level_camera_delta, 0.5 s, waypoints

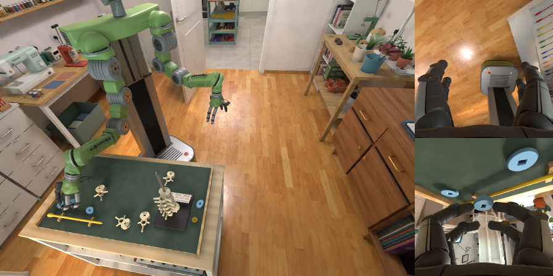R -696 797 366, -41 77 -49, 77 1 -63, 28, tips 18 -22 130, 18 22 131, -18 15 129, -18 -15 129. L 20 783 946, 0 100 0, -63 0 -77, 126, tips 18 74 147, 18 -74 147, -18 -74 147, -18 74 147. Base. Camera 877, -4 72 69, 100 6 0

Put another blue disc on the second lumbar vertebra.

R596416473500435499485t501503499i500493498m500498500r500502500 L500500500500500500500 B500500500
